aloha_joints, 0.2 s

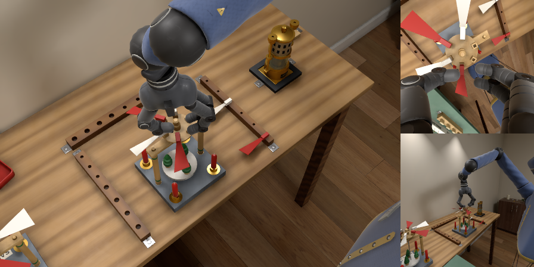R joints 140 6 -115 106 -66 49 -42, 600 87 1103, -9 -13 -99, -68 -72 15, 26, tips 0 -25 159, 15 23 160, -15 24 160. Torso joints 554. Base. Camera 192 506 1972, 35 -42 -84, -76 -64 0
[2.448, 0.108, -2.014, 1.854, -1.152, 0.849, -0.733, 0.17, 0.000, -0.025, 0.159, 0.015, 0.023, 0.160, -0.015, 0.024, 0.160, 0.554, 0.000, 0.000, 0.000]

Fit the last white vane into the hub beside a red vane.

[2.465, 0.184, -2.041, 1.874, -1.173, 0.858, -0.669, 0.17, 0.000, -0.025, 0.159, 0.015, 0.023, 0.160, -0.015, 0.025, 0.160, 0.554, 0.000, 0.000, 0.000]
